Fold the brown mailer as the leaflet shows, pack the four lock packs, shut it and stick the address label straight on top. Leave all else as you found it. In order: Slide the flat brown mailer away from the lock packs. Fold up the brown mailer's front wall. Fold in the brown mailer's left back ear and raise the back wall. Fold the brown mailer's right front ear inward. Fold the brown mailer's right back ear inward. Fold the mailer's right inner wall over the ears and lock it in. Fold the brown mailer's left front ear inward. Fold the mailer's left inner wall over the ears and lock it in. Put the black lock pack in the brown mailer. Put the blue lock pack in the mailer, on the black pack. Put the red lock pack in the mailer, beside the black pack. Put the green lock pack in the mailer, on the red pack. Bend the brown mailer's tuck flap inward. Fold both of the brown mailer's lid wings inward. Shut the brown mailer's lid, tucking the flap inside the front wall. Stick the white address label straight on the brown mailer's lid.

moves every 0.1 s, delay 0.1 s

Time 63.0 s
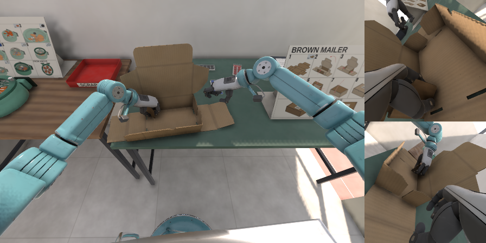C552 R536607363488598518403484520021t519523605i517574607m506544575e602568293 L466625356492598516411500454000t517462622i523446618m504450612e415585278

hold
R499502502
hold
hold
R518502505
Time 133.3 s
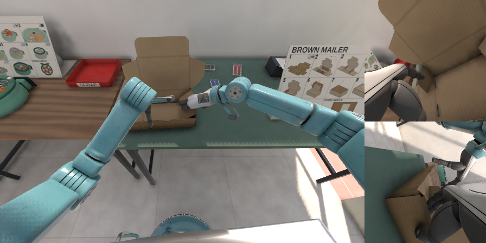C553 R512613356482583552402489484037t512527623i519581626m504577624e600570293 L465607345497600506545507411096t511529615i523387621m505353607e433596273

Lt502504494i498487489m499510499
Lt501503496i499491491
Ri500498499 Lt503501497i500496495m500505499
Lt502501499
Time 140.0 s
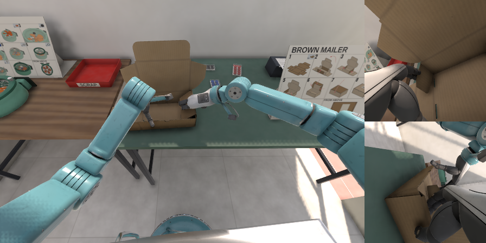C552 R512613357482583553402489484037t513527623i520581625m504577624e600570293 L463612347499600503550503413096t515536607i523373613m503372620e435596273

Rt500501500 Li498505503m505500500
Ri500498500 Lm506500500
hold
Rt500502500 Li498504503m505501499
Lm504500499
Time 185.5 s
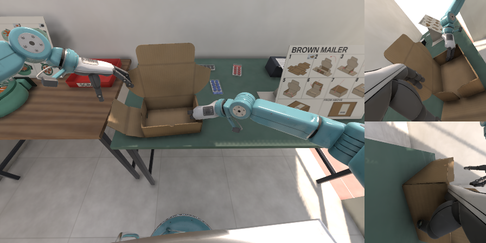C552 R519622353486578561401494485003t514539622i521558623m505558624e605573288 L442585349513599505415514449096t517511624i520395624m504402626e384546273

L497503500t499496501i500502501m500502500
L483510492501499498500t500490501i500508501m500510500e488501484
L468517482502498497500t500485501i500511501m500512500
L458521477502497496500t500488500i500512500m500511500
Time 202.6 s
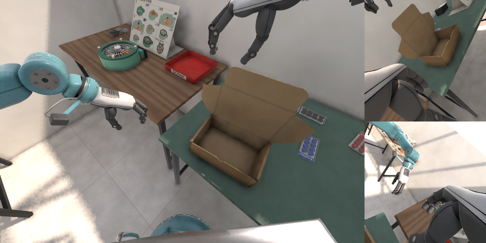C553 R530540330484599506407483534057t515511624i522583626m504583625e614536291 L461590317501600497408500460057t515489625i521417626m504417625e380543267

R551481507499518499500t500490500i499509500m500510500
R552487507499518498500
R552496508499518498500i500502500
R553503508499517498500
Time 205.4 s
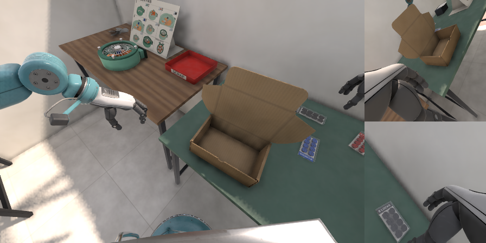C553 R659596349499600499552502586078t515500624i521593626m504594625e635542257 L461590317501600498408500460057t515489625i521417626m504417625e380543268

R511530501499510500500
R504511501
hold
hold
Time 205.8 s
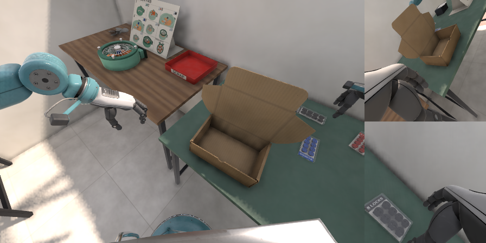C553 R664609350498600498564503577078t515500624i521593626m504594625e632546262 L461590317501600497408500460057t515489625i521417626m504417625e380543268

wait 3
R500499500
hold
R500499500
hold
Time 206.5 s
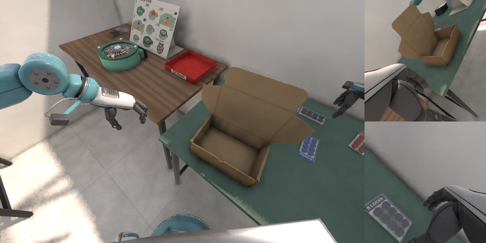C553 R664608350498600498564502577078t515500624i521593626m504594625e633546262 L461590317501600497408500460057t515489625i521417626m504417625e380543268

hold
hold
R493506505500501500500
R486513511500502500500
R482517514
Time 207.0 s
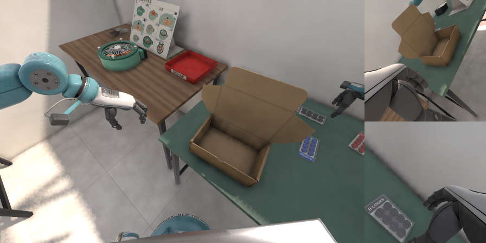C553 R661611352498600498565502576078t515500624i521593626m504594625e632548264 L461590317501600498408500460057t515489625i521417626m504417625e380543268

R482517514500502500500
R484519512
R486521510500502500500
R491524506
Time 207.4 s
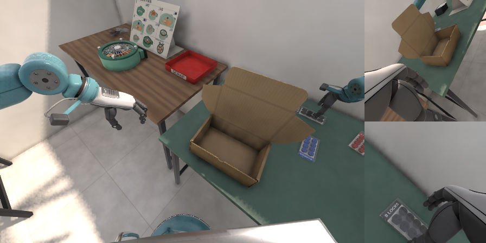C553 R654619357498600498567503574078t515500624i521593626m504594625e628552270 L461590317501600497408500460057t515489625i521417626m504417625e380543268

R496524503500501500500
R499516501
R500506500
hold
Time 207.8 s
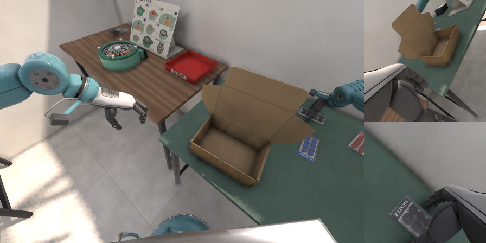C552 R654625358498600499568502573078t515500624i521593626m504593625e627555272 L461590317501600498408500460057t515489625i521417626m504417625e381543268

hold
Rt500504501i500498500m500497501
Rt500510501i500493500m500491501
Rt500512500i500489500m500488501
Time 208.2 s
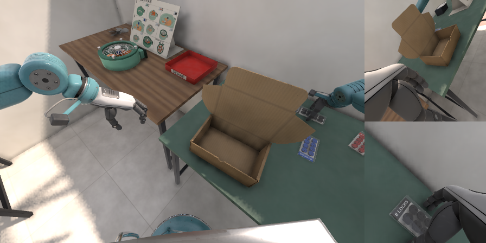C553 R654625359499600499568502573072t515504625i521590626m504592625e627555272 L461590317501600497408500460057t515489625i521417626m504417625e381543268

Ri500489500m500488500
Rt500508500i500489500m500488500
Rt500499500i500499500m500499500
Rt500507499i500494499m500499499
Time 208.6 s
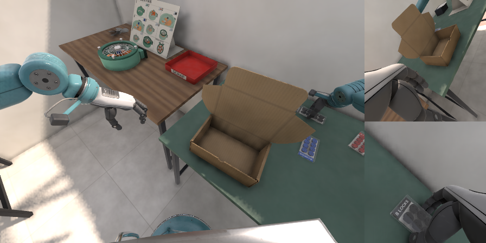C553 R654625359499600499568502573053t515513625i521581626m504581625e627555272 L461590317501600497408500460057t515489625i521417626m504417625e380543268

Rt501519497i499487498m500496499
Rt502531493i499478496m500490498
Ri499478496m500489498
Rt502529493i499476496m500487498
hold
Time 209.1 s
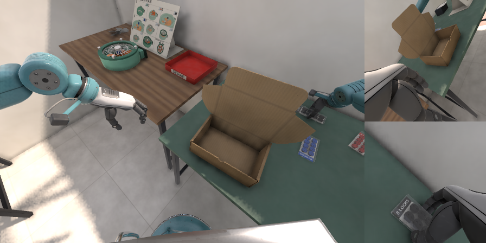C553 R654625359498600499568502573048t515517624i521580625m504580625e627555272 L461590317501600497408500460057t515489625i521417626m504417625e380543268

Ri500477496m500489498
Rt502528493i500479496
Rt502526494i500481496m500491498
Rt502524495i500482497
Rt502523495i500483497m500492498
Rt501522495
Rt501521496i499484498
hold
Rt501522496
Ri500483497
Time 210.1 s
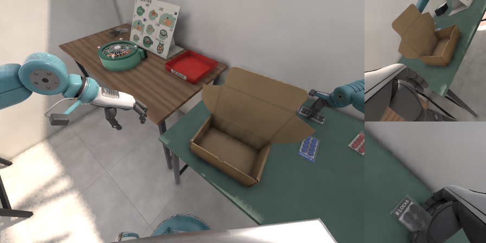C553 R654625359498600499568502573048t515516624i521579625m504580625e627555272 L461590317501600498408500460057t515489625i521417626m504417625e380543268

hold
hold
R499499499
R498480499
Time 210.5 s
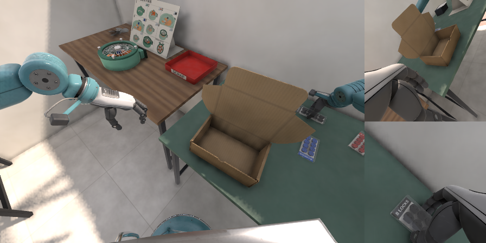C553 R654625359498600499568502573048t515516624i521579625m504579625e627555272 L461590317501600497408500460057t515489625i521417626m504417625e380543268

R497457499499499500500
R494444498500493500500
R489443497501485499500t502523495
R485445497501481499500
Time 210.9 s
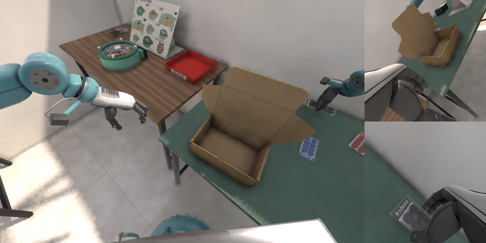C553 R651607358499600499563502578048t515515624i521579625m504579625e630549268 L461590317501600497408500461057t515489625i521417626m504417625e380543268

R482446496501481499500
R480446496502481500500
R480446495502480500500
R480446495501480500500
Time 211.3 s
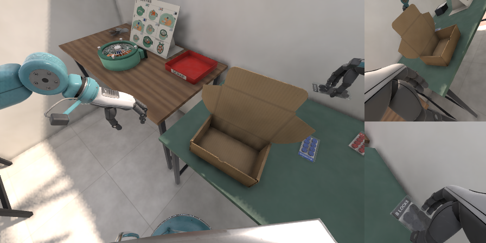C553 R644585356501600502539498592048t515516624i521579625m504579625e633542261 L461590317501600497408500460057t515489625i521417626m504417625e380543268

R478448495501481500500
R472452494502481500500
R466456493502481500500
R459464491502480501500
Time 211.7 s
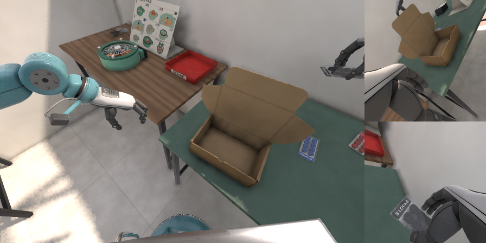C553 R633564354501600504511496599048t515516624i521579625m504579625e634538259 L461590317501600497408500460057t515489625i521417626m504417625e380543268

R452473489501480501500e501493501
R449479488501481501500
R448481488502481501500
R447483488502481501500
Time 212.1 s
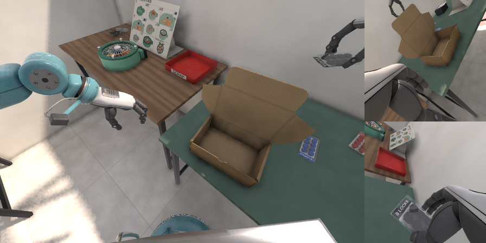C553 R613552349499600507483493598048t515516624i521579625m504579625e634536259 L461590317501600497408500461057t515489625i521417626m504417625e380543268

R447483489501481501500
R446483489501481501500
R446483489501481502500
R447483488501481502500
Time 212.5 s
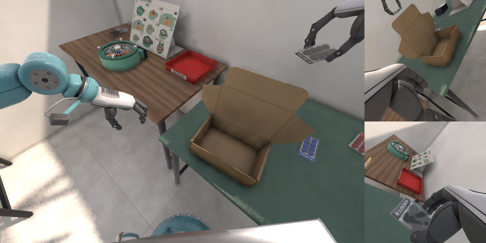C553 R588544343496600509454490588048t515516624i521579625m504579625e632535265 L461590317501600497408500460057t515489625i521417626m504417625e380543267

R448483488502480502500e490496521
R448483488502480502500e489494521
R447483488501481502500
R447485489501481502500
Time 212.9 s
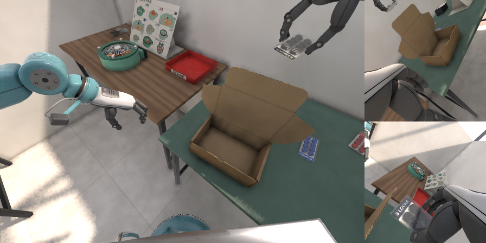C553 R569537339492599510434487574048t515516624i521579625m504579625e629534272 L461590317501600497408500460057t515489625i521417626m504417625e380543268

R446489489501481502500
R446496488501481502500
R446504488501481502500
R448513488501481502500e480504522
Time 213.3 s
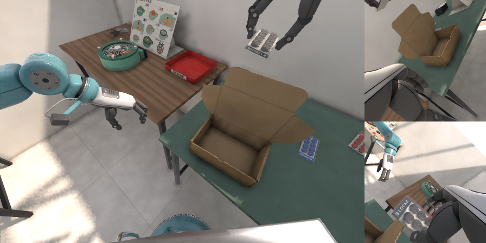C553 R546534334487599508416485552048t515516624i521579625m504579625e620533284 L461590317501600497408500460057t515489625i521417626m504417625e380543268

R453518490501482502500
R470513493500488502500
R489506497
hold
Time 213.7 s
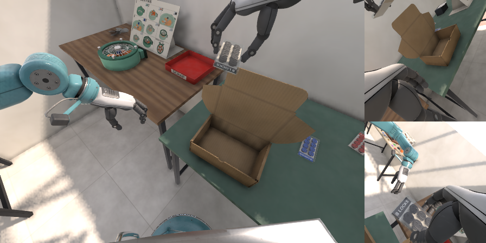C553 R530540330484599506407483533048t515516624i521579625m504579625e613535292 L461590317501600497408500460057t515489625i521417626m504417625e381543267

hold
hold
B499501495
B496503482
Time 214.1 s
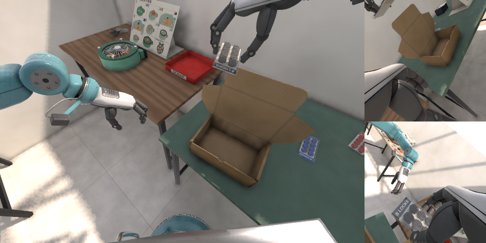C553 R530540330483598506407482534048t515516624i521579625m504579625e613536292 L461590317501600497408500460057t515489625i521417626m504417625e380543267

B492505465
B489507450
B487508441
B486509439
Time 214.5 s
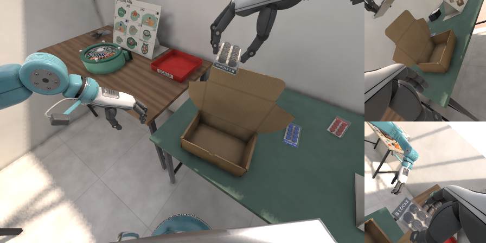C553 R530540330483598506408482534048t515516624i521579625m504579625e613536292 L461590317501600497408500461057t515489625i521417626m504417625e380543268

B487508443
B490507454
B494505470
B497502487
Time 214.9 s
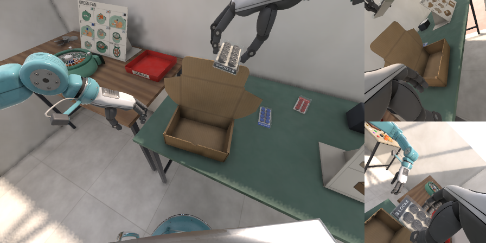C552 R530540330483598506408482534048t515516624i521579625m504579625e613536292 L461590317501600497408500461057t515489625i521417626m504417625e380543268

R499500501
hold
hold
hold
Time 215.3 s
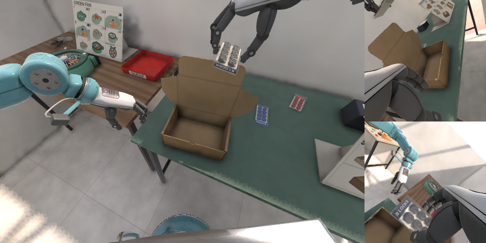C553 R530540330483598506408482534048t515516624i521579625m504579625e613536292 L461590317501600497408500461057t515489625i521417626m504417625e380543268

hold
R504517486499500498500
R508534473499499496500
R511542466499499496500
R510542467498499496500
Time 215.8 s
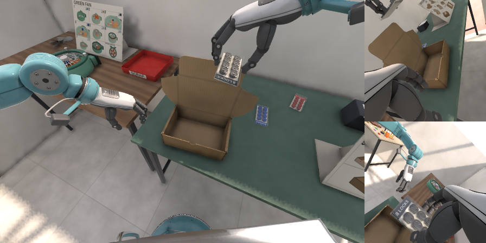C553 R532549323487599505407486533048t515516624i521579625m504579625e619540285 L461590317501600497408500460057t515489625i521417626m504417625e380543268

R508544471498499496500
R506547477498499495500
R501550490498499495500
R496551504498499496500e497515501
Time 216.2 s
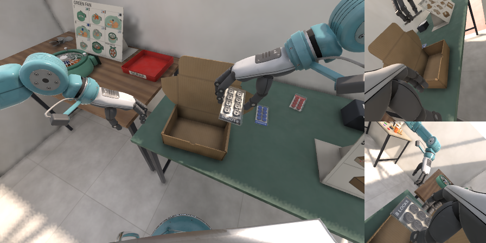C553 R535566313492600503406492533048t515516624i521579625m504579625e624544279 L461590317501600497408500461057t515489625i521417626m504417625e380543268

R491549518498499496500e490517511
R489546526499499495500e483519518
R488545529499499495500e479520520
R488542527499499496500
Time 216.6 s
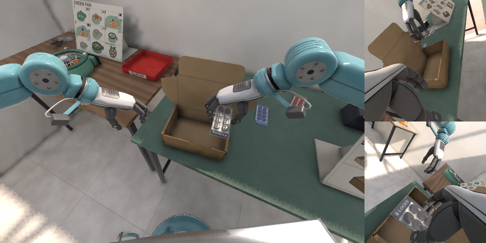C553 R532586318499600500405499531048t515516624i521579625m504579625e620551282 L461590317501600497408500460057t515489625i521417626m504417625e380543268

R493527517
R497509507501500499500
R500500501
hold
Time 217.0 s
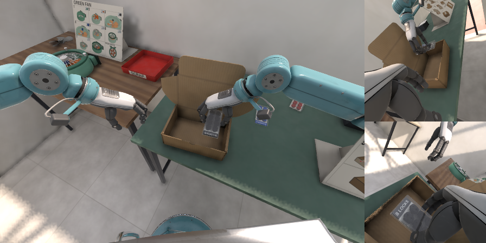C553 R529598326502600499405503531048t515516624i521579625m504579625e614556287 L461590317501600498408500461057t515489625i521417626m504417625e380543268

hold
R501522501
R501545501
R501556501
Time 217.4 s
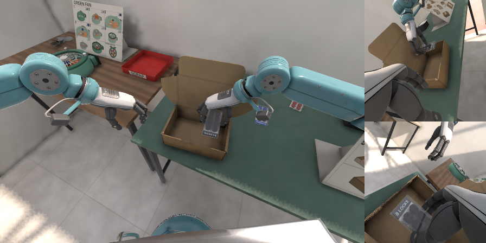C553 R530604326503600499405503531048t515516624i521579625m504579625e614560286 L461590317501600498408500460057t515489625i521417626m504417625e380543268

R501553503
R501540503
R501524503
R501510503
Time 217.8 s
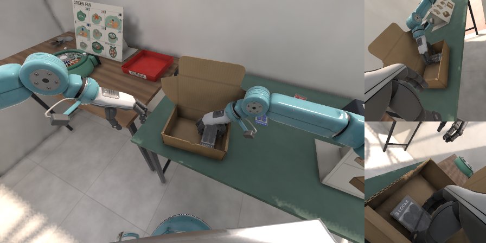C553 R530623327503600499405503531048t515516624i521579625m504579625e612567284 L461590317501600497408500460057t515489625i521417626m504417625e380543268

hold
hold
Rt501524495m501493499
hold
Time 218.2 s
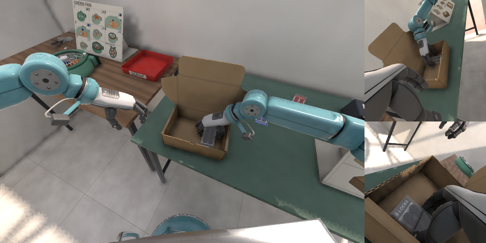C552 R530624328502600500405502530048t515515624i522578625m504579625e612567284 L461590317501600498408500460057t515489625i521417626m504417625e380543268

R500500500500500500500
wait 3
R500500500500500500500
Rt503524495
hold
hold
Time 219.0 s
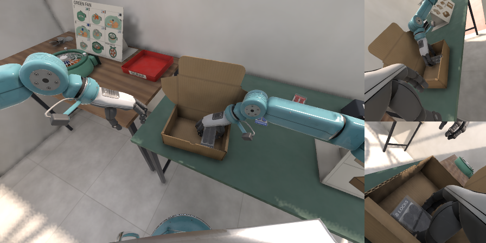C553 R530624327501600500405501530048t514515624i522578625m505579625e613567284 L461590317501600497408500460057t515489625i521417626m504417625e380543268

Rt502517497i499489498m500495499
Rt500505500i500497500m500498500
Rt500499500i500501500m500501500
Rt500499500i500501500m500502500
Rt500499500i500502500m500502500
Rt500498500i500502500m500503500
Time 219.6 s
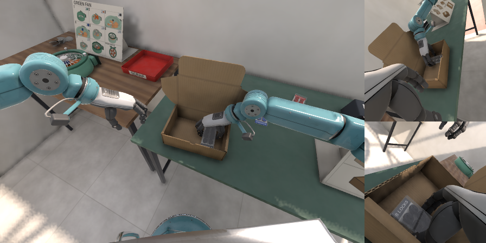C553 R530624327501600500405501530053t514513624i522580625m505581625e613567284 L461590317501600497408500460057t515489625i521417626m504417625e380543268

Rt500493500i500506500m500506500
Rt500493500i500509500m500508500
Rt501495500i500506500
Ri500502500m499504500
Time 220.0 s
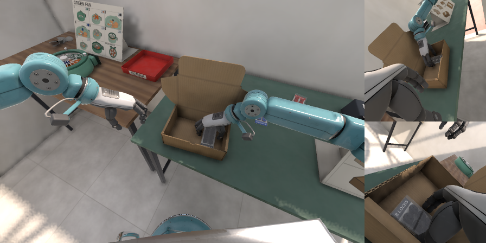C553 R530624327501600500405501530066t514507624i522587625m505587625e613567284 L461590317501600497408500460057t515489625i521417626m504417625e380543268

Rt501500500
Rm499502500
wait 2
R500496500m500501501
R500477501500501499500m500500501
R502458501m500498500
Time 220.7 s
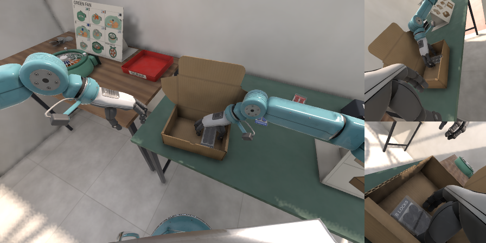C553 R530623327502600499405502530068t515506624i522588625m504591625e613566284 L461590317501600497408500460057t515489625i521417626m504417625e380543268

R505449498m501497500
R511450494
R521455488500500499500m500498500
R530462482500501499500
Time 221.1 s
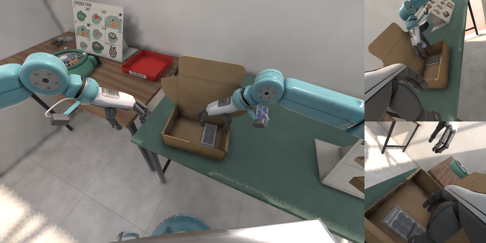C553 R533602326502600500405502531067t515506624i522588625m504588626e618557283 L461590317501600497408500461057t515489625i521417626m504417625e380543268

R537470478501501499500
R541475476501501500500
R542477476501501500500
R543478477
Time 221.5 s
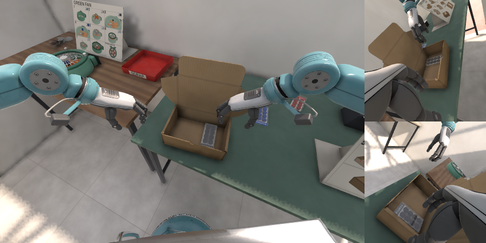C553 R549589317503600502405502533067t515506624i522588625m504588625e631547267 L461590317501600497408500461057t515489625i521417626m504417625e380543268

R545480479500501499500
R546482484501501499500
R547488497
R546496513501501499500
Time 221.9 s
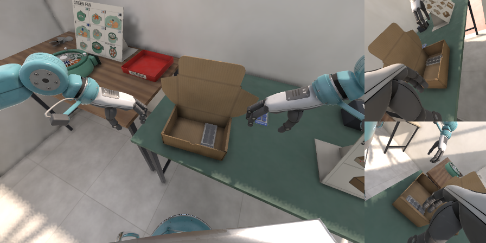C553 R565582309504600504406502534067t515506624i522588625m504588625e636538251 L461590317501600497408500461057t515489625i521417626m504417625e380543268

R540507529
R532515538501501499500
R525520543
R521522545502501499500
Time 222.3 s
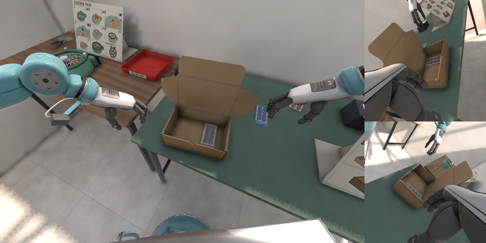C553 R583584321504600505406502535067t515506624i522588625m504588625e636539251 L461590317501600497408500460057t515489625i521417626m504417625e380543268

R518524545
R517525545502501498500e488517533
R517525546502502498500
R516523547
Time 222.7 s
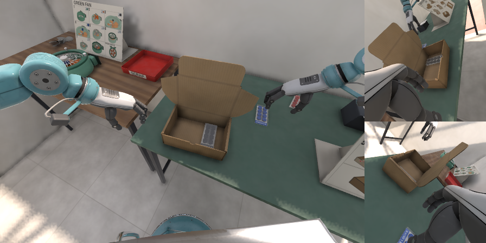C553 R590593338505600506407502536067t515506624i522588625m504588625e633545261 L461590317501600498408500460057t515489625i521417626m504417625e380543268

R516524546502501499500
R516524546503501498500
R517524546
R515522542502501499500
